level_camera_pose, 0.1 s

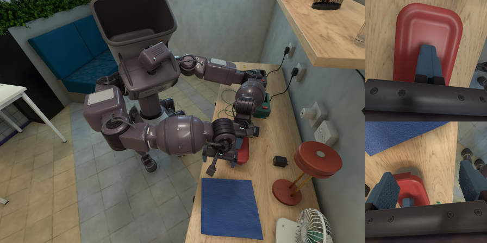R 106 563 353, 3 100 6, -96 1 28, 94. L 207 600 446, -12 88 -47, -96 1 27, 0. Camera 683, -4 70 71, 100 6 0
R526641338503600506404501528094 L552650362488588453404501527000

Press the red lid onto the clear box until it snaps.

R527641338502600507404500528094 L552655362487588455404500527001
